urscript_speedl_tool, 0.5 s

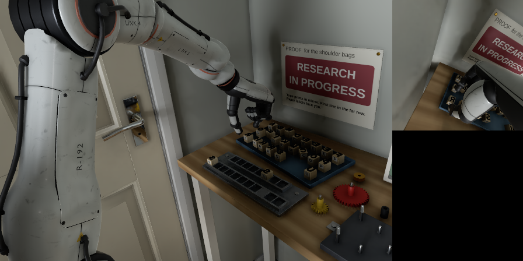R 97 433 844, -7 99 12, 90 1 44, 24, tips 21 35 176, 22 98 178, 9 62 105, -14 57 94, -31 56 84. Camera 494, -7 45 89, 99 15 0

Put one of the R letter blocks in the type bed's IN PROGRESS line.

speedl(in_tool([-0.007, 0.001, 0.050, 0.00, 0.00, 0.00]), a=5)
rq_move(239)
set_thumb([0.001, 0.026, 0.000])
set_index([0.004, -0.027, 0.000])
set_middle([0.000, 0.000, 0.000])
set_ring([0.000, 0.000, 0.000])
set_little([0.000, 0.000, 0.000])
